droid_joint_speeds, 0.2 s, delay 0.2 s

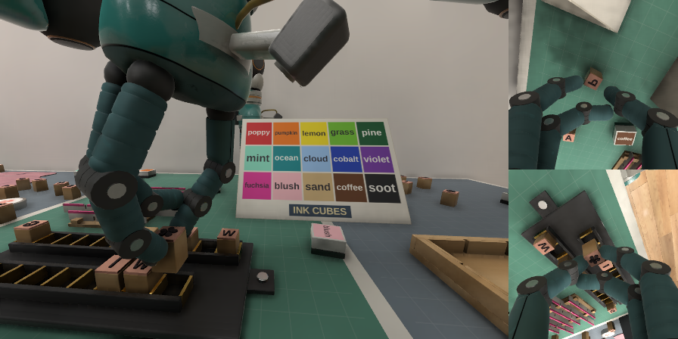R joints 123 36 -73 126 92 -76 -35, 300 82 62, -2 24 -97, -89 44 13, 0, tips 0 -14 146, 12 15 147, -12 -11 127. L joints 122 36 -81 55 -83 89 -117, 646 61 45, 0 0 -100, -96 -29 0, 7, tips 0 21 145, 12 -19 147, -12 13 126. Torso joints 349. Base. Camera 183 8 125, 98 9 -19, 9 -100 0

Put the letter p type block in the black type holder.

[-0.07, -0.02, -0.07, 0.01, -0.11, 0.03, 0.01, 1.00, 0.000, 0.000, 0.000, 0.000, 0.000, 0.000, 0.000, 0.000, 0.000, -0.05, 0.00, 0.00, 0.01, -0.01, -0.05, 0.01, 0.95, 0.000, 0.000, 0.000, 0.000, 0.000, 0.000, 0.000, 0.000, 0.000, 0.000, 0.000, 0.000, 0.00]
